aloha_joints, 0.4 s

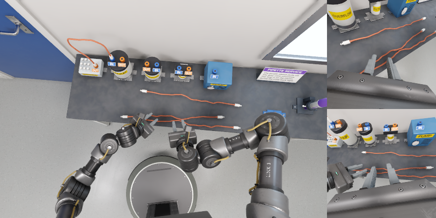R joints 63 31 -118 129 16 -93 96, 447 -133 221, 72 4 -70, 5 -100 0, 30. L joints 19 13 -45 91 -33 -42 33, 501 -17 103, 43 -56 -71, -79 -61 0, 30. Torso joints 888. Base. Camera 358 -57 1186, 17 -2 -99, -11 -99 0
[0.337, 0.235, -0.784, 1.587, -0.570, -0.735, 0.569, 0.27, 1.096, 0.540, -2.056, 2.256, 0.278, -1.616, 1.673, 0.27, 0.888, 0.000, 0.000, 0.000]

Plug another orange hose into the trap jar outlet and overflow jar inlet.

[0.335, 0.238, -0.782, 1.589, -0.572, -0.731, 0.570, 0.27, 1.092, 0.537, -2.050, 2.253, 0.283, -1.619, 1.663, 0.27, 0.888, -0.001, 0.000, -0.090]
